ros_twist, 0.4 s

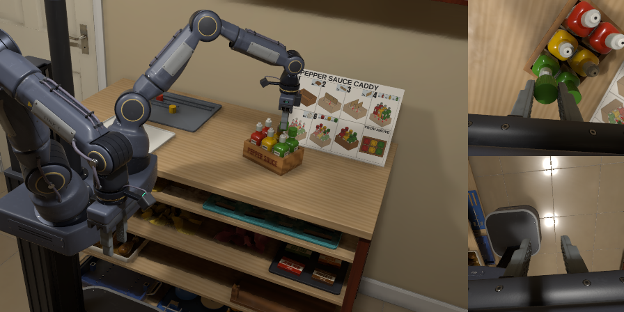R 350 -331 241, 0 0 -100, 0 -100 0, 40. L 470 520 186, 0 0 -100, -18 98 0, 30. Base. Camera 857 -1023 962, -30 81 -50, 92 38 7

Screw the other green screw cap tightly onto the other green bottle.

right_twist: {linear: {x: 0.000, y: 0.000, z: 0.000}, angular: {x: 0.00, y: 0.00, z: 0.00}}
right_gripper: {position: 0.040}
left_twist: {linear: {x: 0.000, y: 0.000, z: -0.070}, angular: {x: 0.00, y: 0.00, z: 0.00}}
left_gripper: {position: 0.000}
cmd_vel: {linear: {x: 0.000, y: 0.000}, angular: {z: 0.000}}
